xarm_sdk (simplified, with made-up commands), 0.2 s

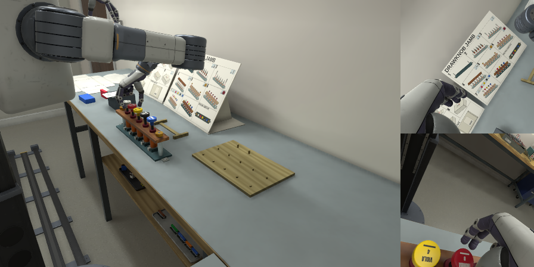R 414 74 137, -1 -1 -100, -84 54 1, 45, tips 15 17 124, 24 77 125, 6 77 125, -10 41 63, -22 39 56. L 511 377 432, 0 0 -100, -77 64 0, 96, tips 15 12 123, 21 -106 124, 4 -106 125, -13 -107 122, -28 -104 102. Base. Camera -201 -862 509, 67 61 -42, 68 -74 -1
right.set_servo_cartesian([413.8, 73.7, 137.5, 179.7, -0.6, -122.6])
right.set_gripper_position(396)
right.move_thumb(15.2, 16.9, 123.9)
right.move_index(24.0, 76.5, 125.1)
right.move_middle(6.4, 76.7, 125.2)
right.move_ring(-9.9, 41.0, 63.3)
right.move_little(-21.7, 39.3, 56.2)
left.set_servo_cartesian([510.8, 377.1, 432.2, 179.9, 0.1, -130.0])
left.set_gripper_position(850)
left.move_thumb(15.1, 12.0, 123.1)
left.move_index(21.1, -105.7, 124.2)
left.move_middle(4.0, -106.2, 125.3)
left.move_ring(-12.5, -106.9, 121.6)
left.move_little(-28.1, -104.4, 102.2)
base.move(0.0, 0.0, 0.0)

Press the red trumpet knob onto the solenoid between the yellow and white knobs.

right.set_servo_cartesian([413.1, 74.4, 165.5, 179.7, -0.6, -122.6])
right.set_gripper_position(393)
right.move_thumb(15.2, 17.2, 123.9)
right.move_index(23.9, 77.0, 125.6)
right.move_middle(6.4, 76.6, 125.3)
right.move_ring(-10.1, 40.1, 65.4)
right.move_little(-21.4, 40.2, 58.2)
left.set_servo_cartesian([510.8, 377.0, 432.1, 179.9, 0.1, -130.0])
